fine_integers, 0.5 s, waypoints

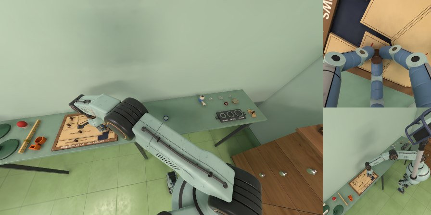R 417 523 42, -1 -1 -100, 100 0 -1, 11, tips 0 -14 147, 11 6 147, -13 7 146. Base. Camera 42 197 713, 57 -10 -82, -17 -98 0
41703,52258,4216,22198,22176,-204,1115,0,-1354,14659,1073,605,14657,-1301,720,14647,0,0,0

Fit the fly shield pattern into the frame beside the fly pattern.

41897,52402,3029,22159,22153,-275,0,0,-1037,14518,667,396,14454,-820,493,14416,0,13,-1
